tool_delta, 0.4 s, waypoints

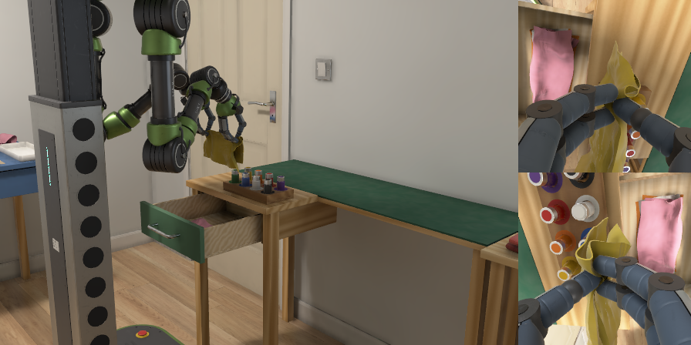R -86 347 1884, 14 98 13, -77 19 -61, 0, tips 0 -12 143, 12 -1 144, -12 -1 145. L -201 348 2013, 14 98 12, 70 -18 69, 0, tips 0 16 143, 12 2 144, -12 3 144. Base. Camera 1337, 0 24 97, 100 0 0

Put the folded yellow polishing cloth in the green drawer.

R510564653502500500500t500526485i500481489m500479487 L498427651497500501500t500475486i500518489m500519487 B500500500
